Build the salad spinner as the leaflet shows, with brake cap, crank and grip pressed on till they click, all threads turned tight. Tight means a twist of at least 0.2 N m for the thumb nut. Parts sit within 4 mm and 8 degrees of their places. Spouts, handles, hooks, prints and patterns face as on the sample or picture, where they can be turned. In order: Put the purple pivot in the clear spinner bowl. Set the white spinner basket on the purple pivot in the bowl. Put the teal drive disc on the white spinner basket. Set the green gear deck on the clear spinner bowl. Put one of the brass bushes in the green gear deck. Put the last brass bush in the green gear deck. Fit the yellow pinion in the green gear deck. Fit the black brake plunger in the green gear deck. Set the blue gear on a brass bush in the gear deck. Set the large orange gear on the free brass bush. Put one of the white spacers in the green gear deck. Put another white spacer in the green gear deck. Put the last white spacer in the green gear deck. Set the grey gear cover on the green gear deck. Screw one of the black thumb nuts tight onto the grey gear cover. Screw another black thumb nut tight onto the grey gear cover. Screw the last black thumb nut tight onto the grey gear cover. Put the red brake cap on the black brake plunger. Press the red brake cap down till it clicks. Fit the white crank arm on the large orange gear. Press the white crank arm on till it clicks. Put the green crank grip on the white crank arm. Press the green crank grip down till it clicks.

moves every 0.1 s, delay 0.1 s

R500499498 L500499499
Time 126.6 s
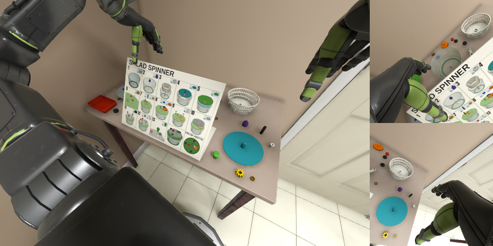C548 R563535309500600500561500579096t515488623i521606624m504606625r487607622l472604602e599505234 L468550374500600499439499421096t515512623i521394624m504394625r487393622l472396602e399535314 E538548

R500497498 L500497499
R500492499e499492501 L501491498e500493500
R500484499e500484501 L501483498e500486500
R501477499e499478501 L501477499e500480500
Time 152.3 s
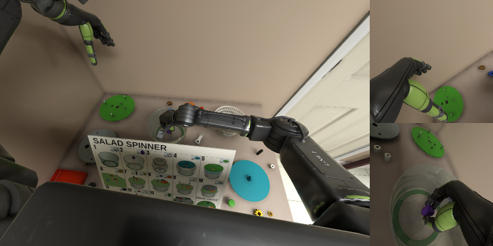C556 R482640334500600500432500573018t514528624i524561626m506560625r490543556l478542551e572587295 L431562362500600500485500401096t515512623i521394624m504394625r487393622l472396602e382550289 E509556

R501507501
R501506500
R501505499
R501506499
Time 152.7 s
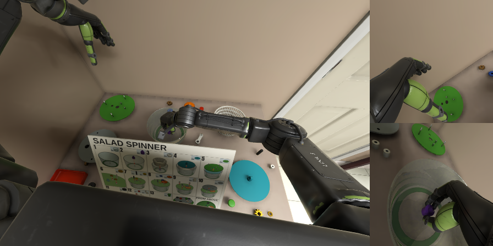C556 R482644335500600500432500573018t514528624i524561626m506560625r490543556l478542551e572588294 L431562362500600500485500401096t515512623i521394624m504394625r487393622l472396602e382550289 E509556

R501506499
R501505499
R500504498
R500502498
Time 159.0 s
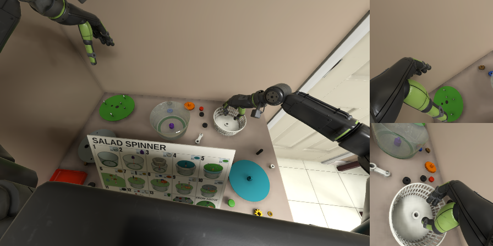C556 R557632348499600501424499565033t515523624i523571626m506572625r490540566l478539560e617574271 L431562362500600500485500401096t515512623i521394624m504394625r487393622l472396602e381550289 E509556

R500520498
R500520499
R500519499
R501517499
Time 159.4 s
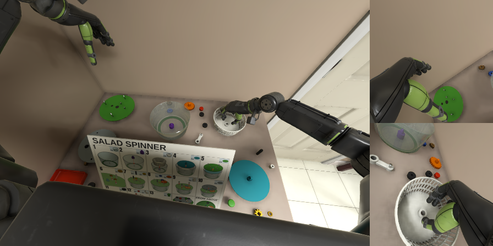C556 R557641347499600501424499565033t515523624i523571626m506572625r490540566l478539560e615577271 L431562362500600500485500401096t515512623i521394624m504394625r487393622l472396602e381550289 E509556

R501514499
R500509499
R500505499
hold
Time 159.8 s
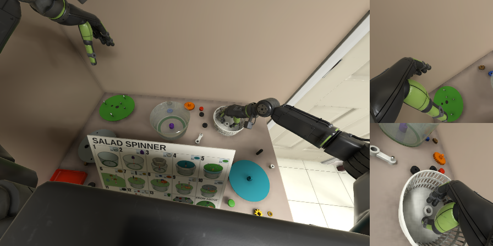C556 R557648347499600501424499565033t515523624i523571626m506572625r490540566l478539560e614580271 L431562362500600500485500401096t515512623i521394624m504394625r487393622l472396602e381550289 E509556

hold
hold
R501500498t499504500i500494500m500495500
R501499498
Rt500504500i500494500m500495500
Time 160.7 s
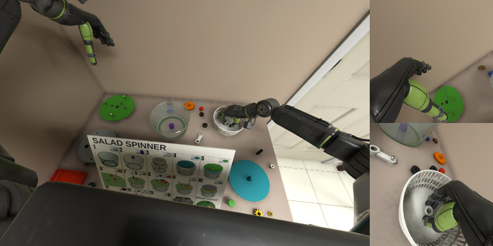C556 R557648347499600501424499565020t515527624i523562626m506563625r490540566l478539560e614580271 L431562362500600500485500401096t515512623i521394624m504394625r487393622l472396602e381550289 E509556

Rt500499500m500495500
Rt500504499i500496500m500499499
Rt500508498i500495499m500499498r500500497l501500497
R500496499t500506499i500497500m500500499
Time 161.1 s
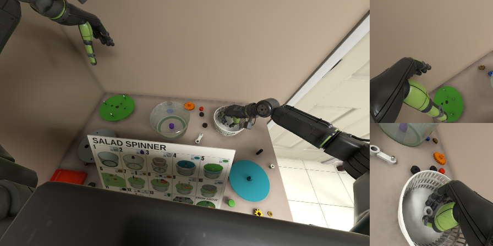C556 R557648347499600501424499565019t515527625i523562625m506560626r490540566l478539560e614580271 L431562362500600500485500401096t515512623i521394624m504394625r487393622l472396602e381550289 E509556

R500491499r500500497
R500484500t501505499i499497499m500498499r500501498l500501498
R500478500t501506499i499495499m500497499r500501498
R500474499r500501497l500500498
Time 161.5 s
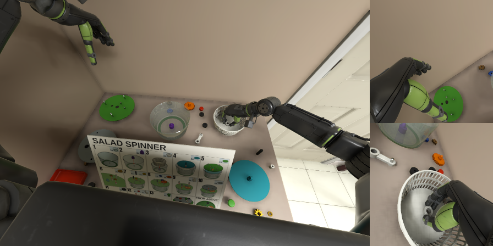C556 R557644347500600501424499565018t515529624i524561626m506561625r490540562l479539556e615579270 L431562362500600500485500401096t515512623i521394624m504394625r487393622l472396602e381550289 E509556

R500472499t501508498m500497499l500500498
R498469499500499500500t501509498i499495498r500501497l500501498
R493466499m500497499l501501498
R483464498r500501498l500501498e499485509
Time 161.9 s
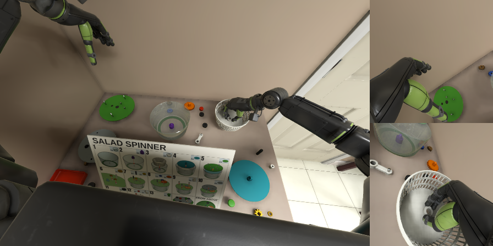C556 R556633347500600501424499565017t515529624i524561626m506561625r490542559l478540554e617575270 L431562362500600500485500401096t515512623i521394624m504394625r487393622l472396602e381550289 E509556

R472464498r499501498l500501498e494485515
R462468497500499500500e488489520
R456474497e483493523
R451480497500499501500e478496525
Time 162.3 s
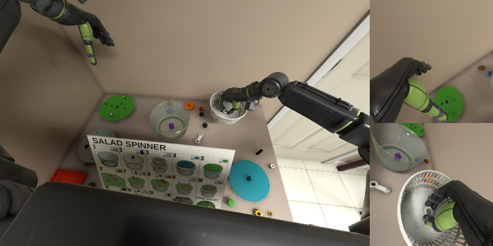C556 R545619347500600501423499564017t515529624i524561625m506560625r490543557l478542552e614569276 L431562362500600500485500401096t515512623i521394624m504394625r487393622l472396602e381550289 E509556

R449486497500498501500e474498526
R448492496
R448497496
R448500496500499500500
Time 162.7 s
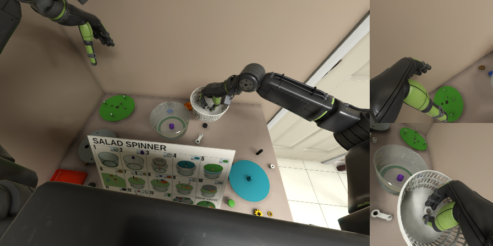C556 R523613346499600501422499562017t515529624i524561625m506560625r489543556l478542551e604568287 L431562362500600500485500401096t515512623i521394624m504394625r487393622l472396602e382550288 E509556

R448501496
R448504496501499500500
R450507495e461504517
R457515496500499501500
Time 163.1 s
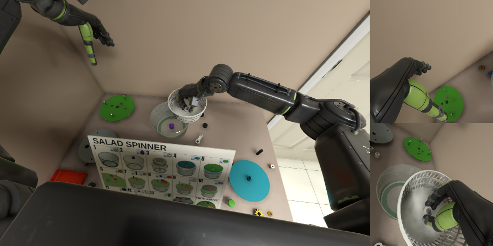C556 R501614345499600501421499561017t515529624i524561625m506560625r489543556l478542551e588570296 L431562362500600500485500401096t515512623i521394624m504394625r487393622l472396602e382550288 E509556

R465523497
R479534497
R491538498
R499532498501500500500
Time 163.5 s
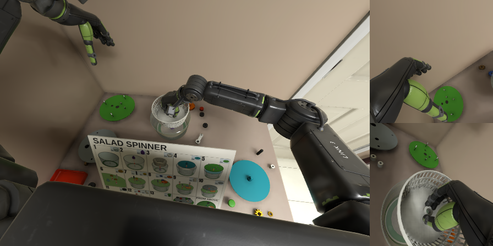C556 R485624344499600500420499561017t515529624i524561625m506560625r489543556l478542551e575576299 L431562362500600500485500401096t515512623i521394624m504394625r487393622l472396602e382550289 E509556

R500521498
R500509499
hold
hold
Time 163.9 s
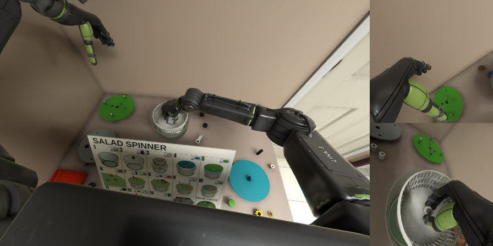C556 R484635344499600501420499561017t515529624i524561625m506560625r489543556l478542551e573581298 L431562362500600500485500401096t515512623i521394624m504394625r487393622l472396602e382550289 E509556

hold
R501501499
R501505499
R501506499
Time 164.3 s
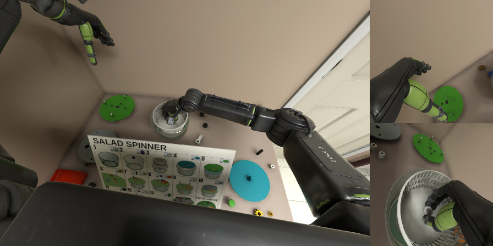C556 R484636344499600501421499561017t515529624i524561625m506560625r489543556l478542551e573581297 L431562362500600500485500401096t515512623i521394624m504394625r487393622l472396602e382550289 E509556

R501505499
R501505499
R501505499
R501506499
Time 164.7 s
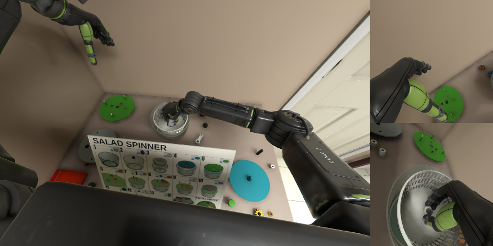C556 R485639344499600501420499561017t515529624i524561625m506560625r489543556l478542551e573583297 L431562362500600500485500401096t515512623i521394624m504394625r487393622l472396602e382550289 E509556

R501507499
R500506499
R500504499e498499501
R501502499
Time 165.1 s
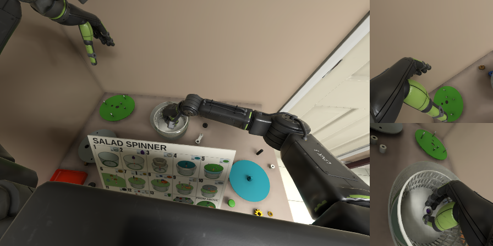C556 R484642344499600501420499561017t515529624i524561625m506560625r489543556l478542551e572585296 L431562362500600500485500401096t515512623i521394624m504394625r487393622l472396602e382550289 E509556

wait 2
Rt501504499i500497499m500499500
Rt500499500i500499500m500499500
Rt500498500i500502500m500502500
Rt500496500i500504500m500504500
Rt500495500i500508500m500508500r500499502l500499501
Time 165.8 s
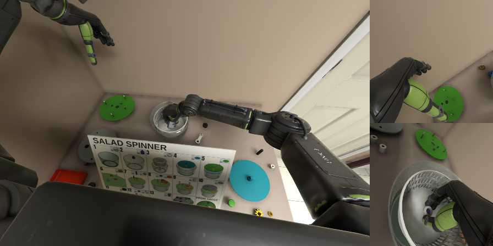C556 R484642344499600501420499561019t515528624i524562626m506561625r489543556l478542551e572584297 L431562362500600500485500401096t515512623i521394624m504394625r487393622l472396602e382550289 E509556

Rt500495500i500506500r500499504l500500503
Rt500495500i500505500l501498505
Rr501497504l500499503
R501497498r501498504l501498503
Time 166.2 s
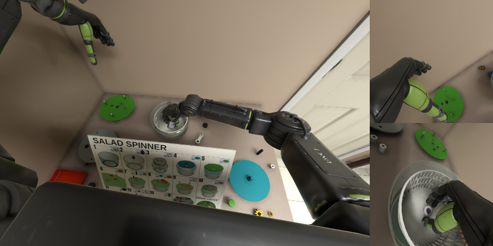C556 R484642344499600501420499561030t515523624i524569625m506568625r490542560l478541555e572584297 L431562362500600500485500401096t515512623i521394624m504394625r487393622l472396602e382550289 E509556

R501493498i500499500l501499503
R501485499t500505500i500498500m500498500r500501503l501499503
R501477499t501515497i499494499m500494498r499501500l500501500
R500471499t500502500i499500500m500501500r499500502l500500501
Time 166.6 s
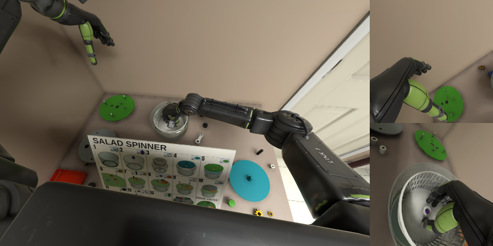C556 R485639344499600501421499561031t515522624i524569625m506568625r491540564l479539558e573583297 L431562362500600500485500401096t515512623i521394624m504394625r487393622l472396602e382550289 E509556

R500468499i500502501
R503466497500499500500i501503500m500503501
R508465495500496500500
R518468489500493500500
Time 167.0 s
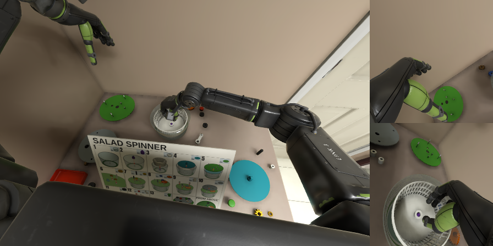C556 R485627344499600501420499560029t515525624i524569626m506569625r490540566l479539559e575577299 L431562362500600500485500401096t515512623i521394624m504394625r487393622l472396602e382550289 E509556

R529476482500489500500e530484495
R537483478500485500500
R541489475499483500500
R543494473499482500500
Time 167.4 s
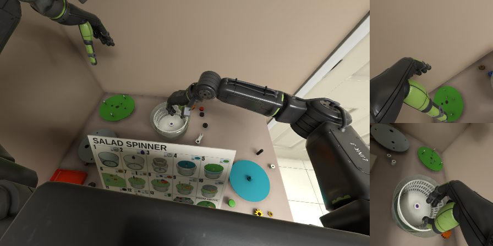C556 R496616338499600501412499547029t515525624i524569625m506569625r490540566l479539559e587571297 L431562362500600500485500401096t515512623i521394624m504394625r487393622l472396602e382550289 E509556

R543497472500482500500
R543500473500482500500
R542503474499482499500
R542505474499483499500
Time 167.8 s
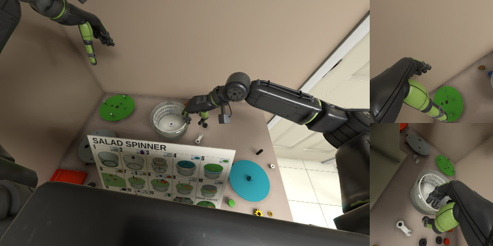C556 R513614326499600501403499523029t515525624i524569625m506569625r490540566l479539559e604570287 L431562362500600500485500401096t515512623i521394624m504394625r487393622l472396602e382550289 E509556

R541507474499483500500
R542509474499483500500
R542509474500483500500
R541509474500483500500e520497473
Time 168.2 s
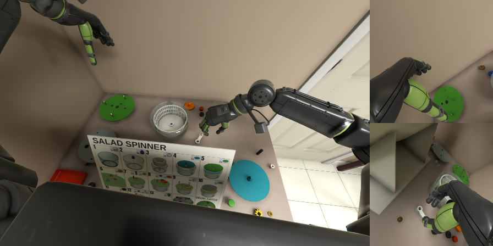C556 R531617315499600500400499497029t515525624i524569625m506569625r490540566l479539559e615571275 L431562362500600500485500401096t515512623i521394624m504394625r487393622l472396602e382550289 E509556

R540510473500482499500e518495474
R539512470499482499500e516496474
R536513467499482500500
R534514465500482500500
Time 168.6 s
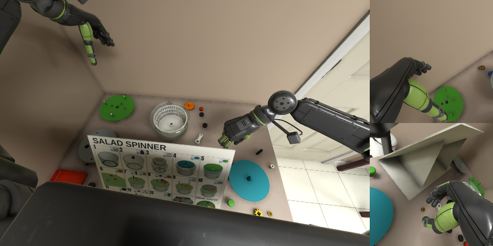C556 R548622304499600500404500472029t515525624i524569625m506569625r490540566l479539559e623569262 L431562362500600500485500401096t515512623i521394624m504394625r487393622l472396602e381550289 E509556

R531515463500483499500
R528518463500483499500
R526520466500483500500
R521518472500486500500
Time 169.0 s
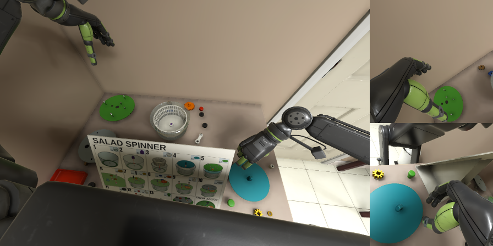C556 R561629288500600500415500448029t515525624i524569625m506569625r490540566l479539559e629568250 L431562362500600500485500401096t515512623i521394624m504394625r487393622l472396602e381550289 E509556

R514513481500490500500
R508508490500494499500
R503503496
hold
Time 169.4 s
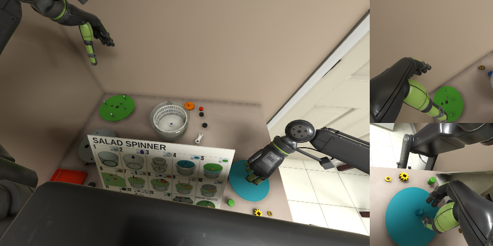C556 R568635280500600500424500435029t515525624i524569625m506569625r490540566l479539559e630568245 L431562362500600500485500401096t515512623i521394624m504394625r487393622l472396602e381550289 E509556

hold
R500499499
hold
R499500499
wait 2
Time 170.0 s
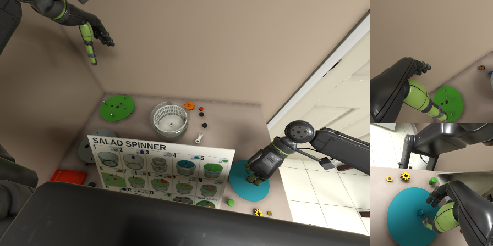C556 R568635280500600500424500435029t515525624i524569625m506569625r490540566l479539559e630568245 L431562362500600500485500401096t515512623i521394624m504394625r487393622l472396602e381550289 E509556

hold
R500503498
R499509498
R499515498
R499518498
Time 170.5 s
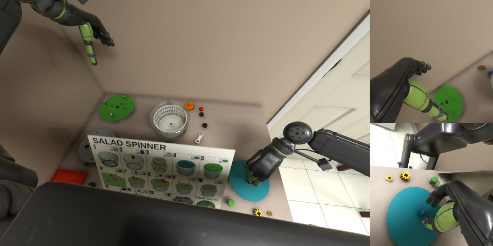C556 R568637279500600500424500435029t515525624i524569625m506569625r490540566l479539559e630569245 L431562362500600500485500401096t515512623i521394624m504394625r487393622l472396602e381550289 E509556

R500517498
R500515498
R500510499
R500505499
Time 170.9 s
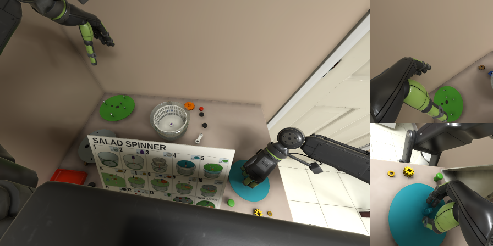C556 R567645279500600500424500435029t515525624i524569625m506569625r490540566l479539559e629572246 L431562362500600500485500401096t515512623i521394624m504394625r487393622l472396602e381550289 E509556

hold
hold
hold
Rt500505500i500496500m500495500
hold
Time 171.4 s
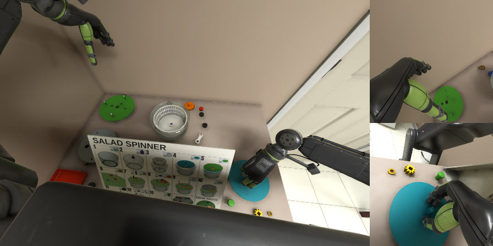C556 R567647279500600500424500435029t515525624i524569625m506568625r490540566l479539559e629573246 L431562362500600500485500401096t515512623i521394624m504394625r487393622l472396602e381550289 E509556

Rt500505500m500495500
Rt500504500i500496500m500495500
Rt500503500m500495500
Rt500504500i500496500m500495500
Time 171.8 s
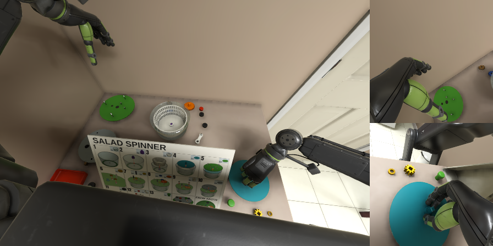C556 R567646279500600500424500435017t515531624i524564625m506561625r490540566l479539559e629572246 L431562362500600500485500401096t515512623i521394624m504394625r487393622l472396602e381550289 E509556

Rt500504500i500496500m500495500
Rt500499500i500496500m500500499
Ri500496500
Rt500502499i499500500m500498499
Rt501513497i499497499m500494498r500501499l500500499
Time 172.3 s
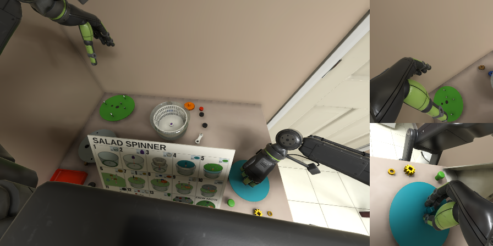C556 R567646279500600500424500435014t515530625i524559625m506559625r490540566l479539559e629572246 L431562362500600500485500401096t515512623i521394624m504394625r487393622l472396602e381550289 E509556

Rt502520494i498494498m500491497r500500497l501500497
Rt502519494i499492497m500491496
Rm499490496r500500497l501501497
Rt501518494i498491497r500500497l501501497
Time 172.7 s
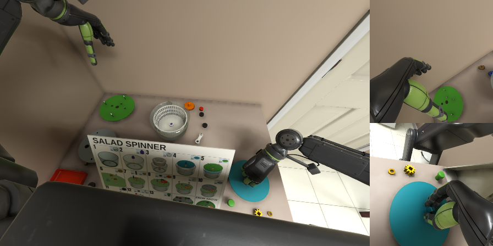C556 R567646279500600500424500435010t515534624i524559625m507558625r490540563l479539557e629572246 L431562362500600500485500401096t515512623i521394624m504394625r487393622l472396602e381550289 E509556

Rt501519493r500500497
R500498499m500490496r500501497l500500498
R500494499t502520493r500501497l500500498
R500487500i498490496m500489495l500500498
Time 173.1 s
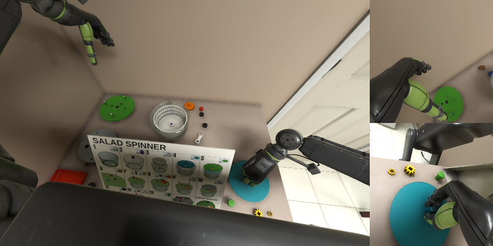C556 R567646279500600500424500435009t515534624i523559625m506558625r490540559l479540554e629572246 L431562362500600500485500401096t515512623i521394624m504394625r487393622l472396602e381550289 E509556

R500479500500501500500r500501498l500501498e503489500
R498472504499503501500t501521492m499489494r500501498
R495467511499505500500t501523491i498489496m499488494l500501499
R491466521500508500500t501524490r500501499l500501499
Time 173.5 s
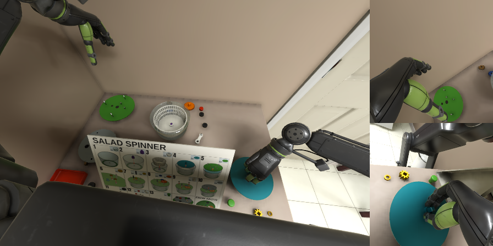C556 R567636281500600500422499437009t516534624i523559625m506557625r490541557l478541551e630569246 L431562362500600500485500401096t515512623i521394624m504394625r487393622l472396602e381550289 E509556

R487469531500512500500m500488494
R484474538500514500500r500502499
R481478541500515500500
R477481541500515500500
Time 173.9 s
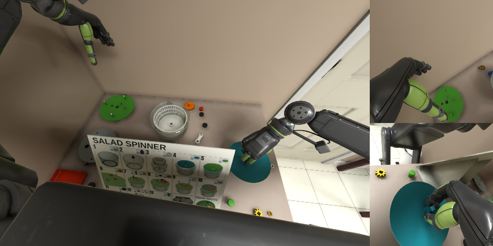C556 R561624295500600500412500452009t515535624i524559625m506557625r490543556l478542551e628567253 L431562362500600500485500401096t515512623i521394624m504394625r487393622l472396602e381550289 E509556

R472484538500515500500t502522491i498486494
R467485534501515500500t504522492i497483494m499493497e485499530
R463486529501515500500e484497529
R460486525501515500500
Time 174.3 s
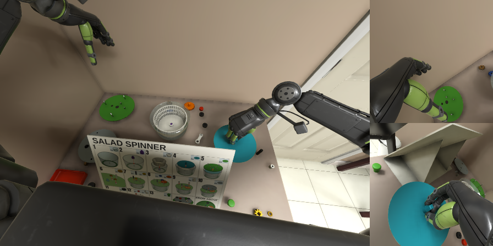C556 R548617311500600499404500473004t513537623i525562626m505551623r490543556l478542551e622568266 L431562362500600500485500401096t515512623i521394624m504394625r487393622l472396602e381550289 E509556

R457487522501515500500t505520492i496481492m500496498
R456489522501515500500
R455491521500515501500i496480492m501498499
R455494521500515501500
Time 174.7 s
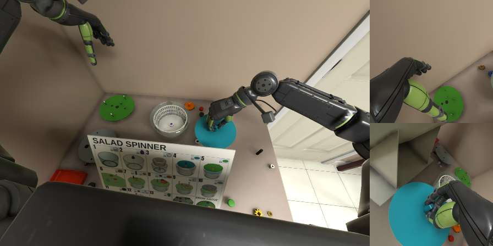C556 R530613322500600500400500495003t513538623i525562626m505550622r490543556l478542551e613568278 L431562362500600500485500401096t515512623i521394624m504394625r487393622l472396602e381550289 E509556

R455497521501515500500e471497527
R455499521501515500500e467496527
R455501521501515500500e465497525
R456503521501516500500
